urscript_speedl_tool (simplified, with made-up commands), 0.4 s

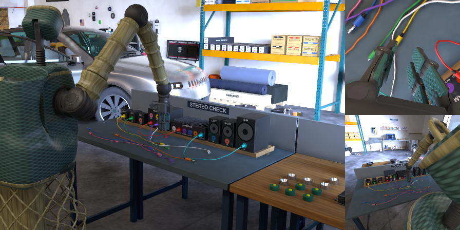R -45 603 2346, 0 100 -1, 41 1 91, 30. Camera 711, 0 22 98, 100 -1 0

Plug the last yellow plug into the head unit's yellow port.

speedl(in_tool([0.057, -0.016, 0.112, 0.00, 0.00, 0.66]), a=5)
rq_move(187)
